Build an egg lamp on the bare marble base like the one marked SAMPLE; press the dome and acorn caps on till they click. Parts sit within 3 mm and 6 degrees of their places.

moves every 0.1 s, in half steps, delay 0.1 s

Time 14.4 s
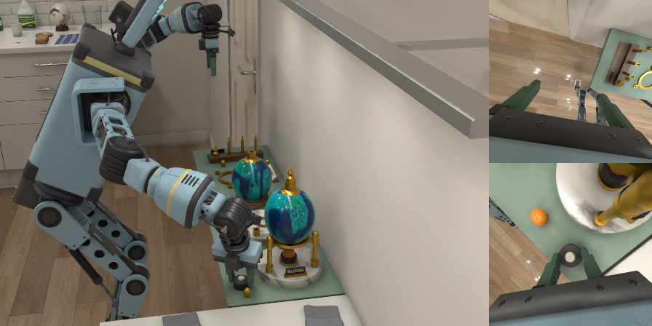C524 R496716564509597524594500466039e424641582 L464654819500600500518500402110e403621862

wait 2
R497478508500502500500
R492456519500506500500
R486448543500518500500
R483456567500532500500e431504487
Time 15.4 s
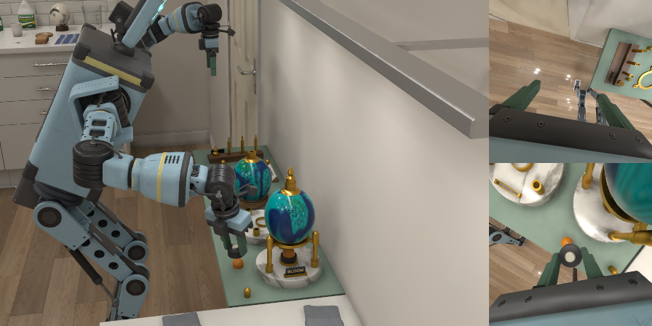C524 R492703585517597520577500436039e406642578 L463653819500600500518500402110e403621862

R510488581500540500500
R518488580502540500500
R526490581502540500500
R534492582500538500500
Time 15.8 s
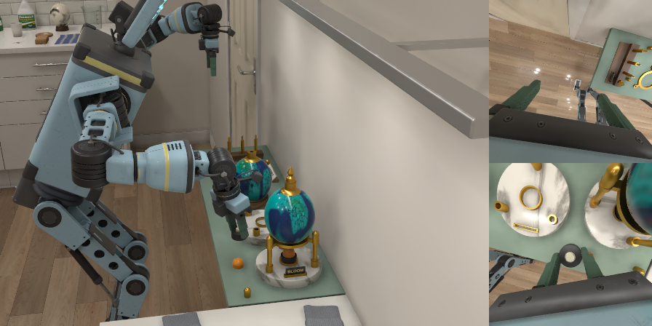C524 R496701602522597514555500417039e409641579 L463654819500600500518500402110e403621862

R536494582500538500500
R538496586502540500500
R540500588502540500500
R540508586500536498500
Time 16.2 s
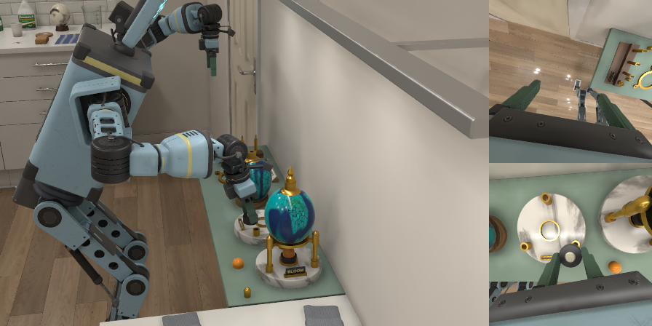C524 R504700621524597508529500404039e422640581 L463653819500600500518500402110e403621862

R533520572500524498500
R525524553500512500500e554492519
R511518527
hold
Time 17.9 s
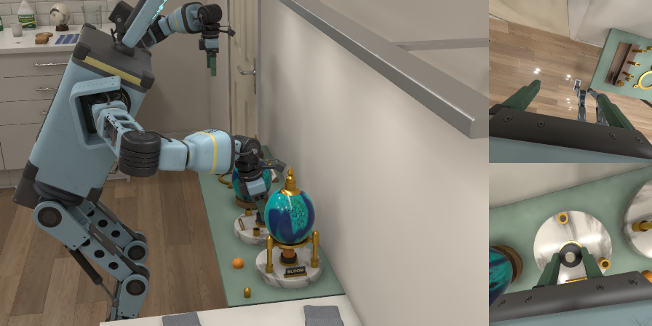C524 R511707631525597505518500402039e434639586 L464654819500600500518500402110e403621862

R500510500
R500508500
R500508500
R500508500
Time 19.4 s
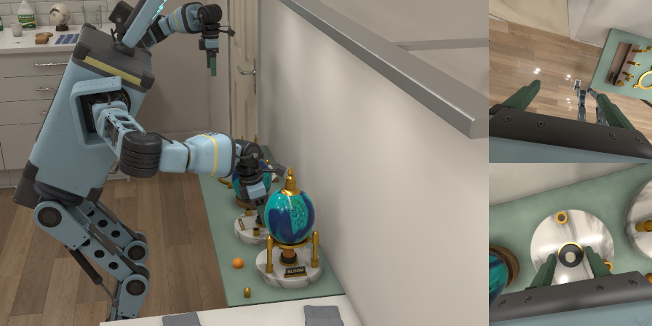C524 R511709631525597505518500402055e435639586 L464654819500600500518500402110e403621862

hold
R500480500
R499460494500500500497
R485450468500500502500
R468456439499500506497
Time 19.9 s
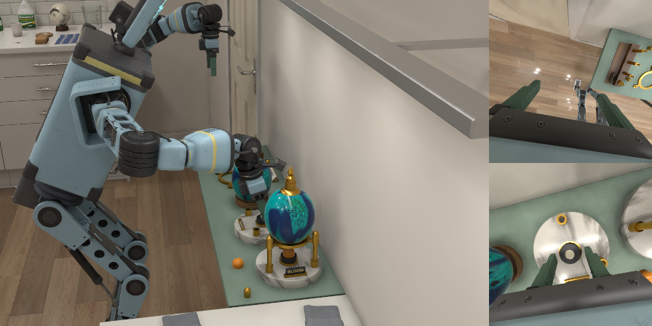C524 R510703628525597504518500402052e431639585 L464654819500600500518500402110e403621862

R458476414499500508500
R453498403499500508497
R453514401499502508500
R455520401497502510500
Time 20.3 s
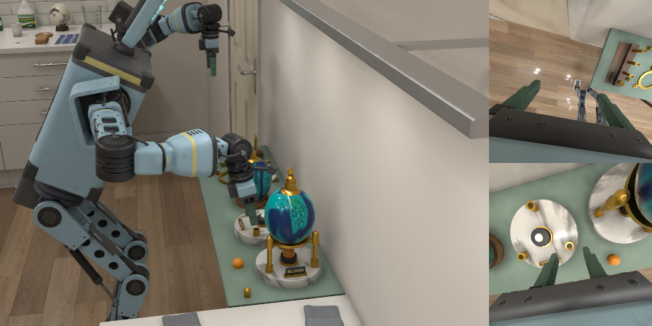C524 R500701608520598504518501402046e417640580 L463654819500600500518500402110e403621862

R458526399497500510500
R465532406497500508500
R477538427
R491538453500500502500e494506501
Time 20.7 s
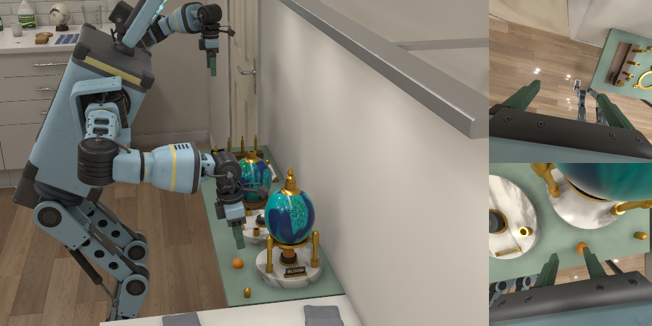C524 R493707589514599503518500402046e410641579 L463653819500600500518500402110e403621862

R498524476e500506502
Re502506502
hold
hold
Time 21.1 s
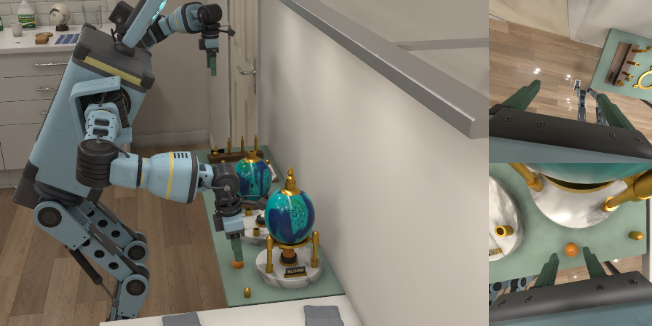C524 R493710586514599503518500402046e410642579 L464653819500600500518500402110e403621862

R500516498
R502532496
R502538498
R500536500
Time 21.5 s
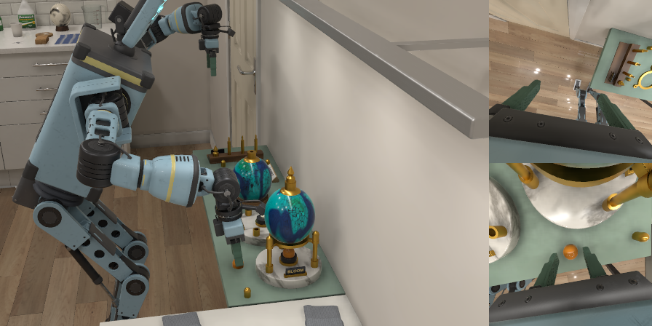C524 R493716585514599503518500402046e411642579 L464654819500600500518500402110e403621862

R500522500
hold
R500500500
R500500500500500500460
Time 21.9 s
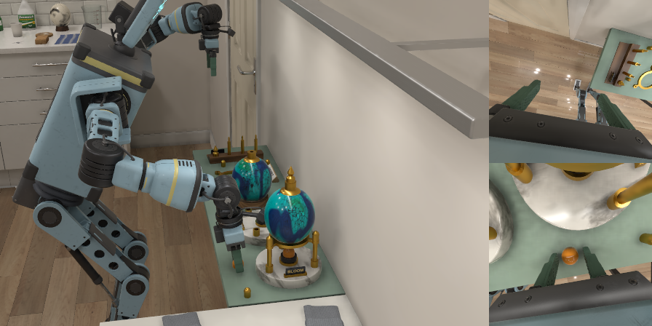C524 R493718585514599503518500402046e412642579 L464654819500600500518500402110e403621862

R500500500500500500460
R500500500500500500460
hold
hold
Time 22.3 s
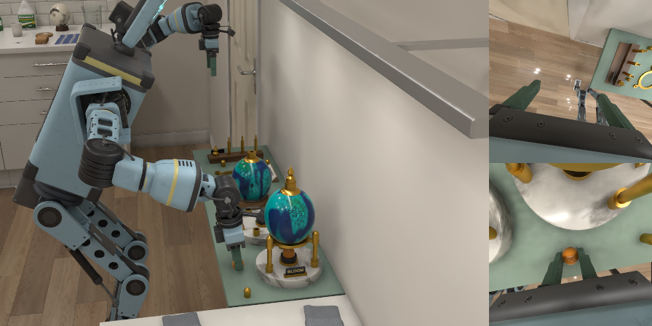C524 R493718585514599503518500402028e412642579 L464654819500600500518500402110e403621862

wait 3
R495480508
R490458517
R494448546
R501450574
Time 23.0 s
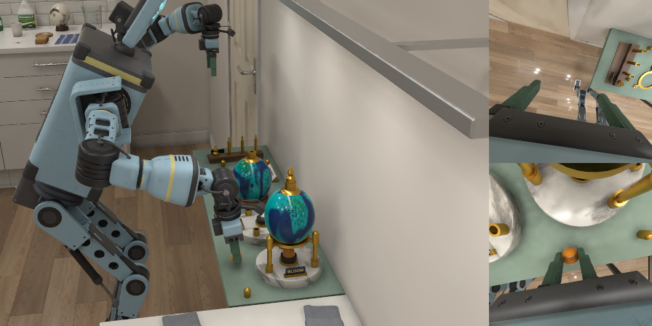C524 R492711590514599503517500402028e409642579 L463653819500600500518500402110e403621862

R521456590
R539464590
R549472591
R551476591
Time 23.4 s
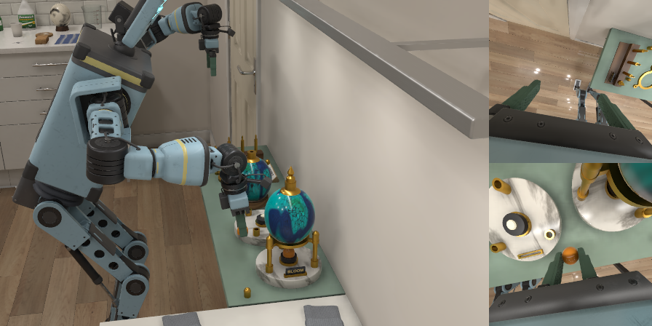C524 R499703609514599502518500402028e420640581 L464654819500600500518500402110e403621862

R553484592
R552494589e583486530
R541508570e566488528
R530516547e546494523
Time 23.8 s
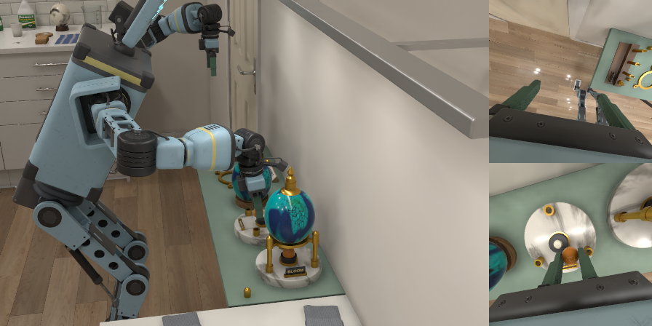C524 R509702628513599502518500402028e436638587 L464654819500600500518500402110e403621862

R514516521
R503506506
hold
hold
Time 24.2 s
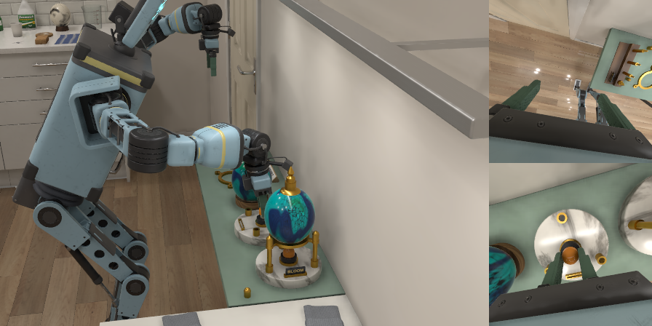C524 R511704630514599503517500402028e439638588 L463653819500600500518500402110e403621862

hold
R500504500
R500508500
R500512500
R500512500
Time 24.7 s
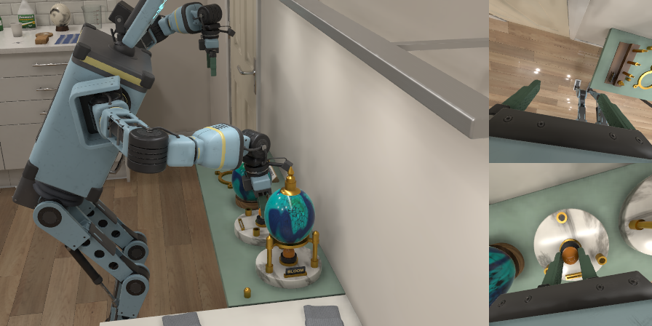C524 R511705630514599503518500402028e439638588 L464654819500600500518500402110e403621862

R500512500
R500512500
R500512500
R500514500
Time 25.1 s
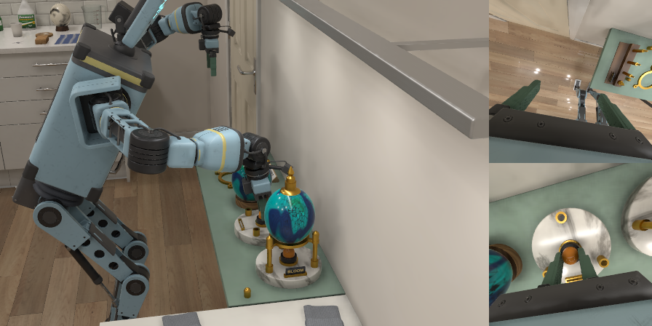C524 R511707631514599503518500402028e439638588 L463653819500600500518500402110e403621862

R500520500500500500500
R500522500
R500528498
R500532498
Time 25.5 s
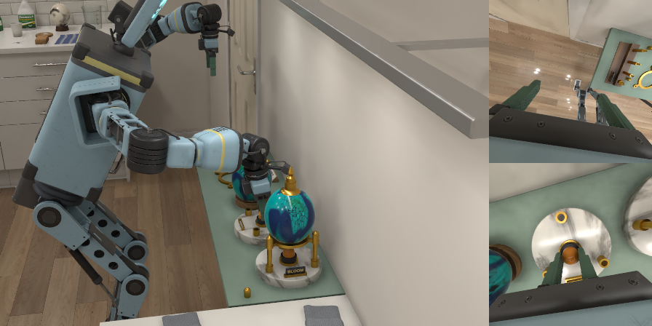C524 R511707631515599503517500402028e439638588 L463653819500600500518500402110e403621862

hold
hold
R500520498
R500508498498500502515
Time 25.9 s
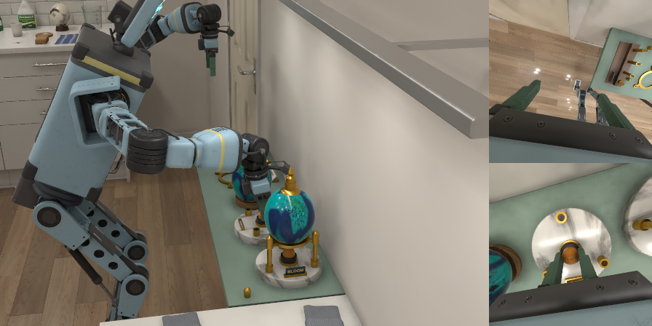C524 R511707631515599503517500402028e439639588 L463654819500600500518500402110e403621862

R500506500
hold
R500504502
hold
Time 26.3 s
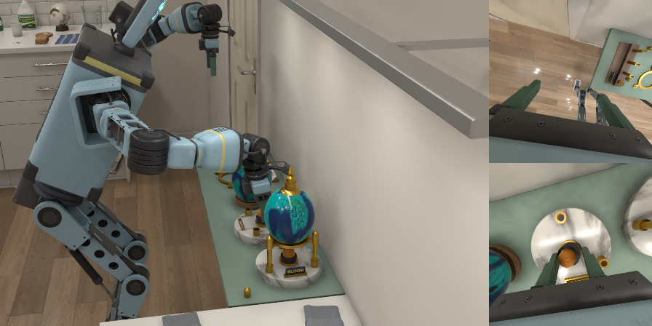C524 R511707630514599502517500402043e439639588 L463653819500600500518500402110e403621862

hold
R500496500
R500488500
R502480500
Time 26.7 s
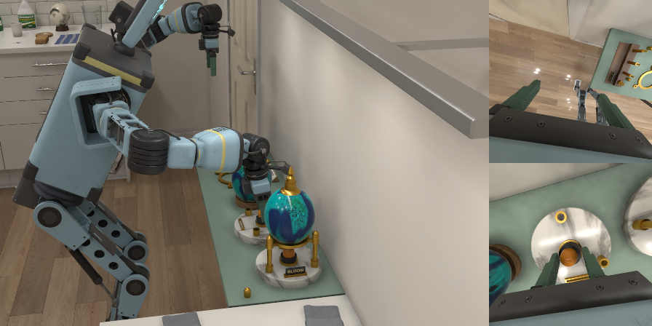C524 R511706630514599502517499402043e439638588 L464653819500600500518500402110e403621862

R500474500
R500474500
R500478500
R500488500
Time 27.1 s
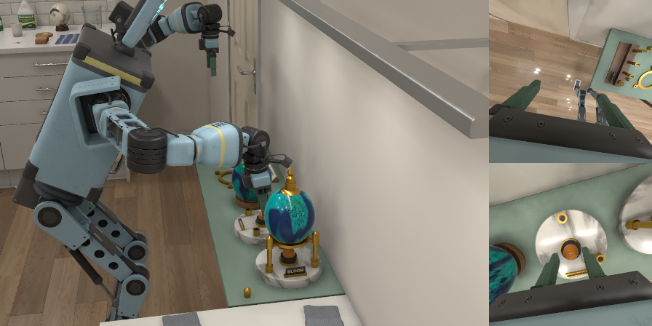C524 R511701630514599502517499402043e438638588 L463653819500600500518500402110e403621862

hold
hold
R483492514
R463484533
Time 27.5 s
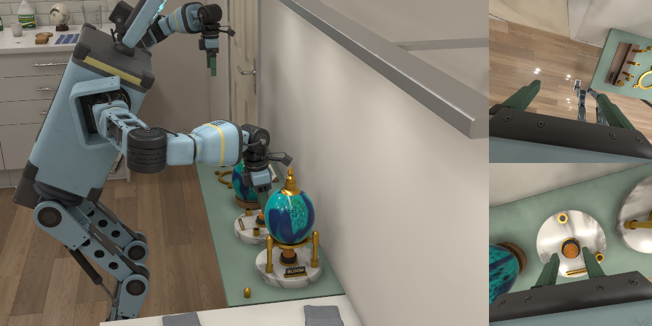C524 R509700631514599502518499402043e438637588 L464654819500600500518500402110e403621862

R441480552
R425484567502500500496
R418490574
R418494578500500502495e506492501
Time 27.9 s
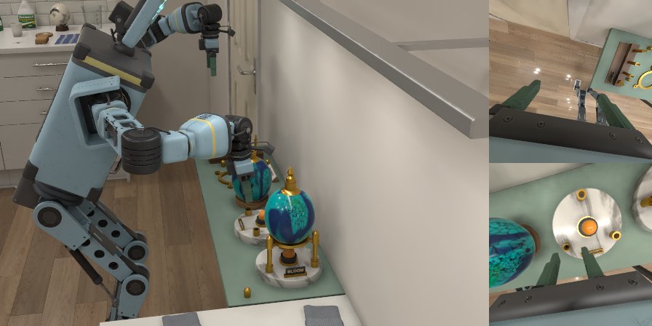C524 R495696645515599502518500402039e435637586 L463653819500600500518500402110e403621862

R425498585500498502500e525490512
R435500592500498500496e544486522
R450502600
R465500607502498502497
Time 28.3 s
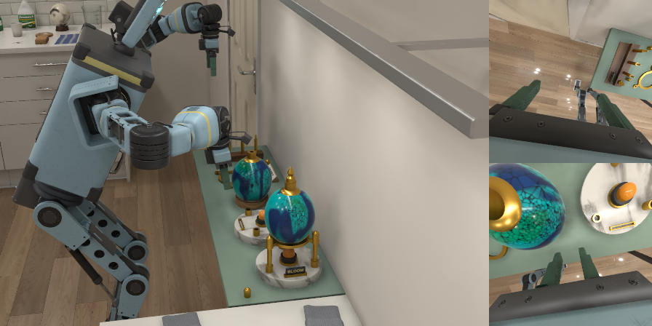C524 R481696664515599502518499402032e444635592 L463654819500600500518500402110e403621862

R477500610502498502500
R483500611502498500496e592484585
R487500611e587484597
R489500613500500500497e584488611
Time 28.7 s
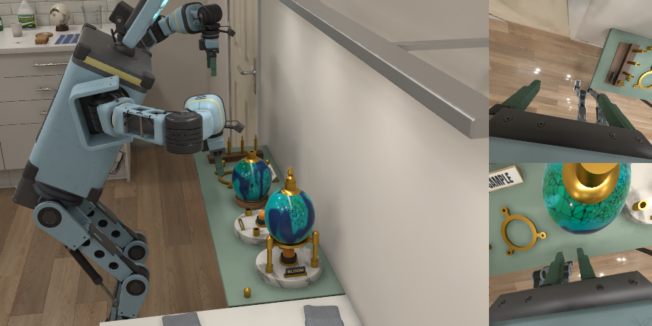C524 R476696688514599503520500402025e464632610 L463654819500600500518500402110e403621862

R491500614e572490611
R491502612500498502497e559494612
R493496612
R489504611
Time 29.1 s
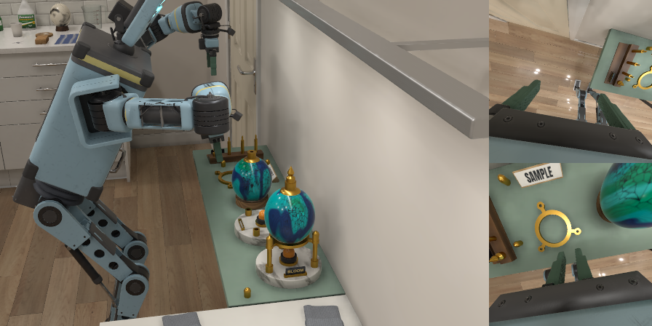C524 R474696715513599502520499402019e478630635 L464654819500600500518500402110e403621862

R491498612502498498500
R491500614e519502612
R491502612e509498615
R493502614
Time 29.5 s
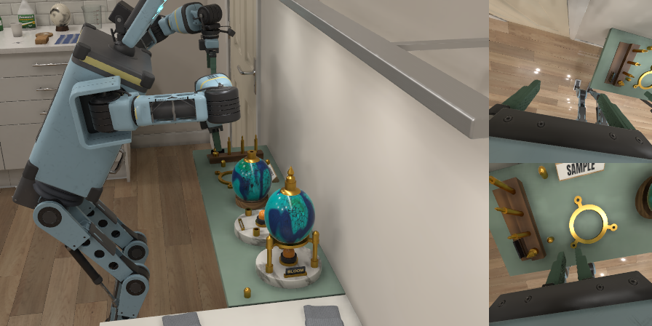C524 R472696739514599503521500402019e482631660 L464653819500600500518500402110e403621862

R493502614502498500500
R491508610
R492524600e480516601
R491544588
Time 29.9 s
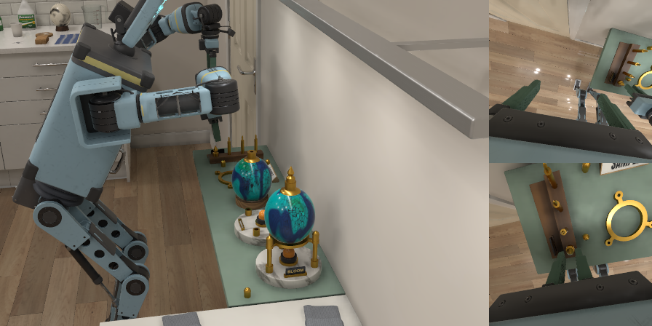C524 R470700762513599503522500402019e479633683 L464653819500600500518500402110e403621862

R493556550
R495554512
R501534494
R501512494500498500500
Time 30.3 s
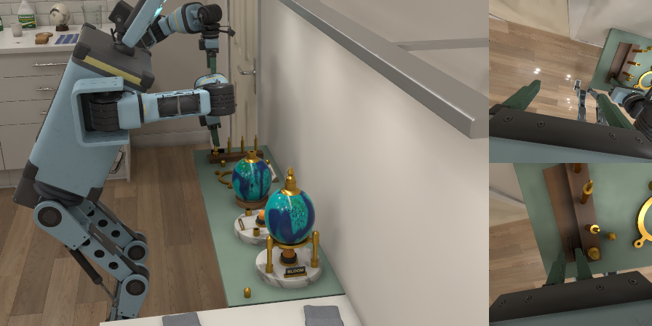C524 R469708766513599503522500402019e477640690 L464654819500600500518500402110e403621862

hold
hold
R506512503
R507524507
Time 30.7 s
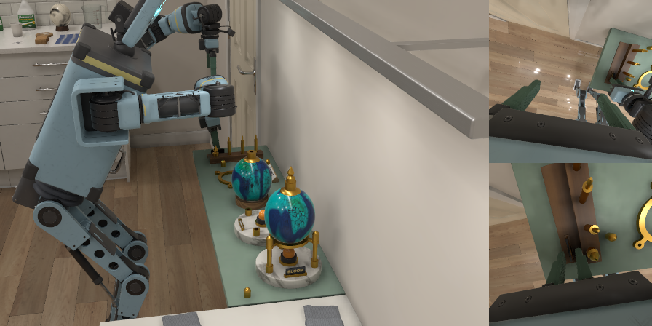C524 R469710766513599503522500403019e477640690 L463653819500600500518500402110e403621862

R506530505
R502528502
R500518500
hold
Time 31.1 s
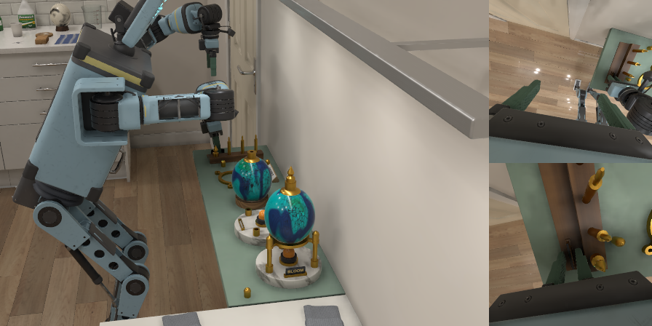C524 R470715766513599503522500403019e477644691 L464654819500600500518500402110e403621862

hold
R500500500500500500480
hold
hold
hold
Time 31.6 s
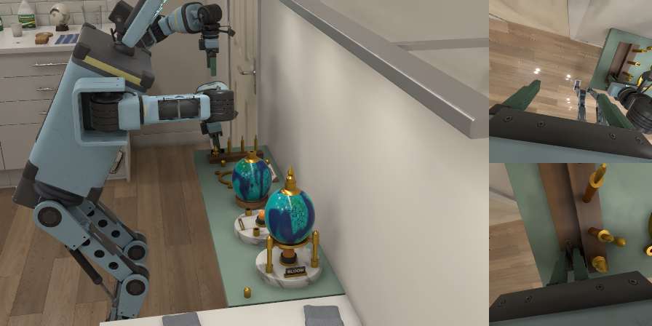C524 R470715766513599503522500403003e477644691 L464654819500600500518500402110e403621862

hold
hold
R500486500
R498468498
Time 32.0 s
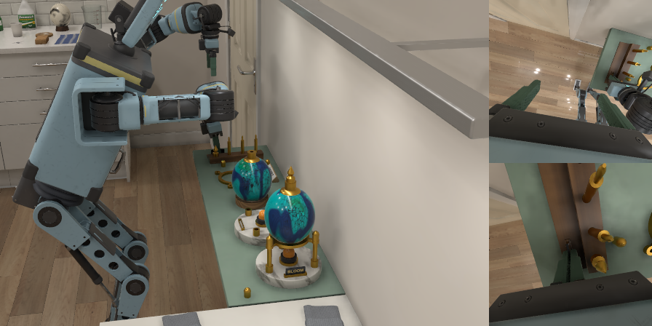C524 R470713766513599503522500403003e477643691 L464654819500600500518500402110e403621862

R495438493500498500500e505458490
R492414483500494500500e508446477
R492418455502482500500e515450445
R497438425502472498500e520462416
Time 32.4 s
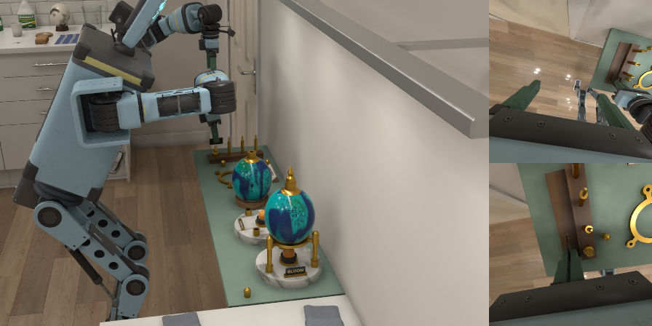C524 R469699762513599505529501404003e479634685 L463653819500600500518500402110e403621862

R503466404502468498500e518472399
R506486394500466500500
R508498392500466500500
R509504390500464500500
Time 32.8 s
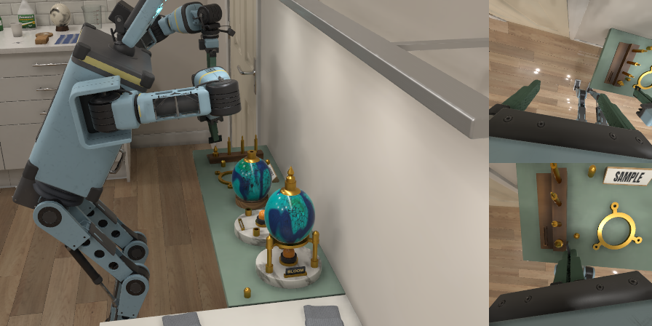C524 R470694740513599510551502414003e482630661 L464654819500600500518500402110e403621862

R509504390502464500500
R510504393502464500500e476504375
R510506394500464498500e466502376
R508504396500462498500e454502377
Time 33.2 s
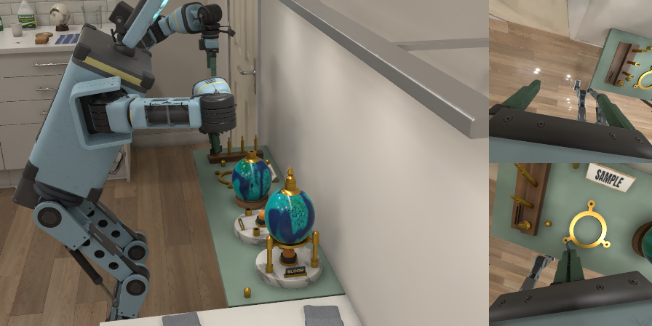C524 R472695714511598515575502434003e477632633 L464653819500600500518500402110e403621862

R510502396502462498500
R508506396502462500500
R508506394500462500500
R510504396500462498500
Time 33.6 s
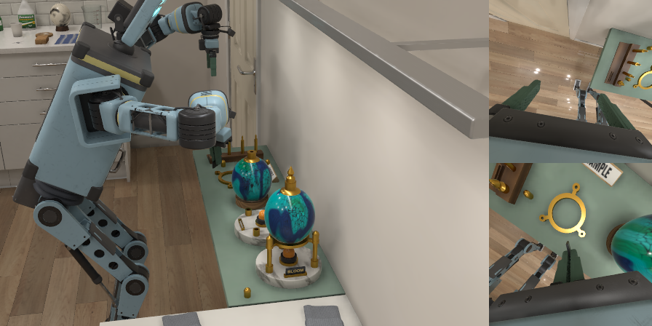C524 R474696695507598519589502454003e463634608 L464654819500600500518500402110e403620862

R512504395502462498500
R514504393502462500500
R520506393502464500500
R526510396500464498500
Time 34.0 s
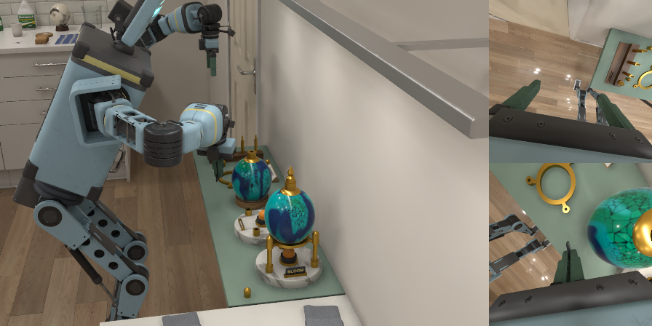C524 R477697672502597522598502480003e443637591 L463653819500600500518500402110e403620862

R532512397500464498500
R538512399502466498500
R540512401502468498500
R542514402500468498500
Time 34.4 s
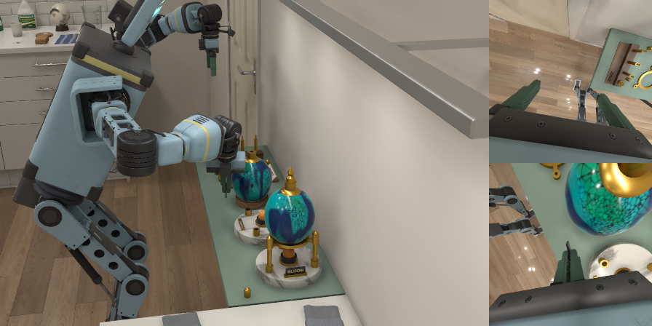C524 R485699650498597524600501504003e431639584 L463654819500600500518500402110e403620862

R542518402500474498500
R541522406500482498500
R531526427500490500500
R521528450
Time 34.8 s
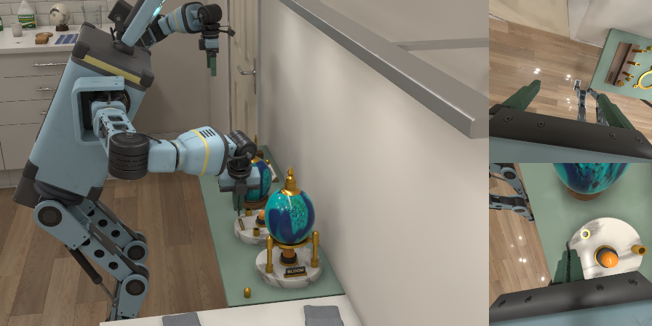C524 R493704631495597524598501518003e428639583 L464653819500600500518500402110e403620862

R510518475
R505506492
hold
hold
hold
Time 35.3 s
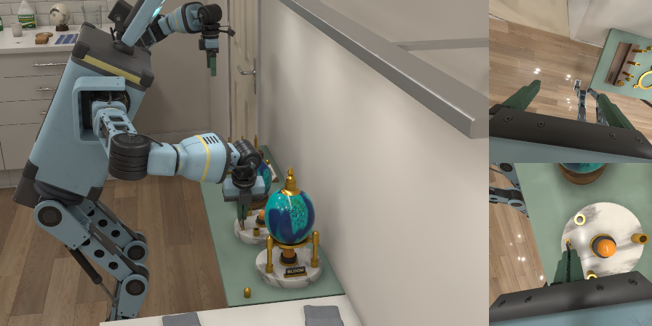C524 R495706628495597524598501519003e428640583 L464654819500600500518500402110e403620862

R500504502500498498500
R500506504
R500506502
R500506500
R496506500
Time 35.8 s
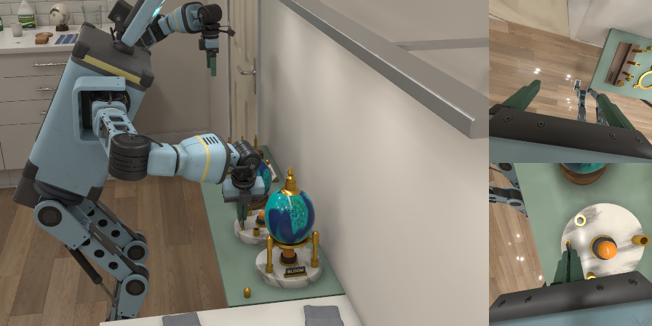C524 R495707628496597524598500520003e428640583 L463654819500600500518500402110e403620862

R494504497
R494506495500500500500
R499508492
R499512494492500499500
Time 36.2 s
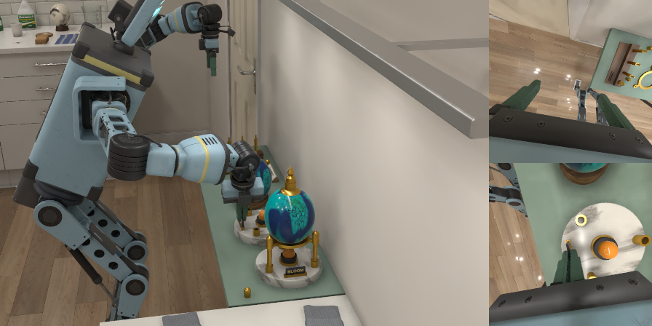C524 R495707628497597524598499520003e428640583 L463654819500600500518500402110e403620862

R501516494486502499500
R500518498486500499500
R500518500490500499500
R500518500494500499500
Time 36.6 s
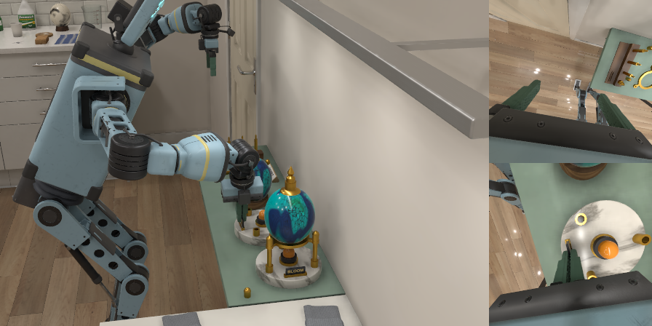C524 R495708628498599515598499520003e429640584 L463654819500600500518500402110e403620862

R502502498500500500500
hold
hold
hold
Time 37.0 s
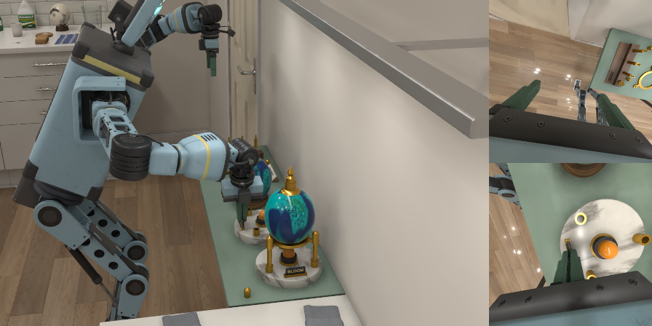C524 R495708627499599514598499520003e429640584 L464654819500600500518500402110e403620862

hold
hold
hold
R500498502506500503500
R500492502512500505500
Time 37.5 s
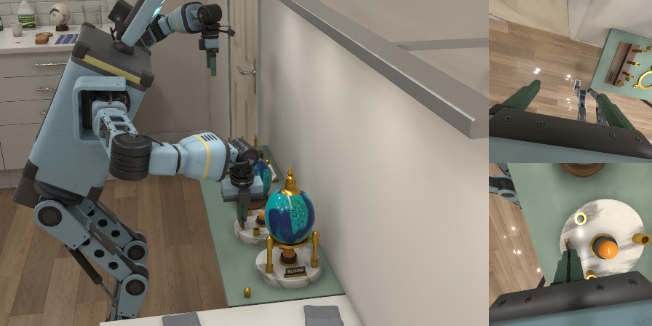C524 R495708628498599516598499520003e429640584 L463654819500600500518500402110e403620862

R500490502514502505500
R500490502512502503500
hold
R500496500502500502500
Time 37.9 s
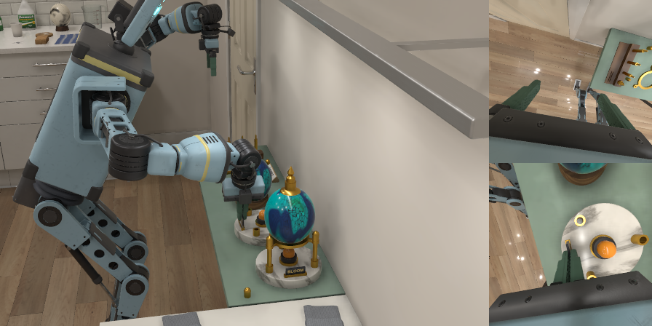C524 R495706628496597524598500519003e428640583 L463653819500600500518500402110e403620862

hold
hold
R500502500
R500506500500500498500
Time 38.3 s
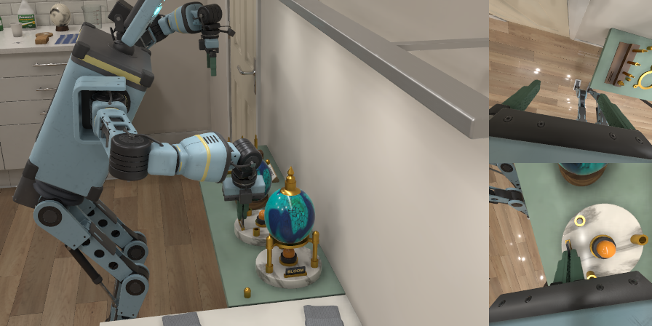C524 R495706628495597524598501519003e429640584 L464653819500600500518500402110e403620862

R500508498500498498500
R500508498
R500506498
R496506498
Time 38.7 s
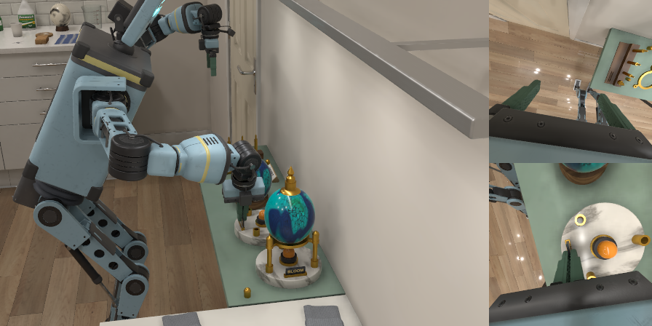C524 R495707628495597524598500520003e428640583 L464654819500600500518500402110e403620862

R494506497
R495508493
R497510492
R499512492494502501500
